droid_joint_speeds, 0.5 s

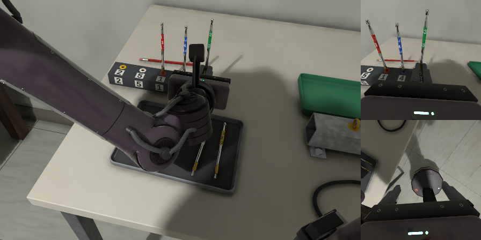R joints 7 -6 -45 98 0 -107 45, 369 71 185, 0 0 -100, 0 -100 0, 110. L joints 16 35 -62 50 56 -42 -105, 513 527 68, 58 77 -27, 80 -61 0, 6. Torso joints 901. Camera 248 114 441, 31 60 -74, 91 -42 3

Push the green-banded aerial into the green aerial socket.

[0.00, 0.00, 0.00, 0.00, 0.00, 0.00, 0.00, 0.00, 0.02, -0.05, -0.01, -0.11, 0.00, 0.04, 0.03, 1.00, 0.000]
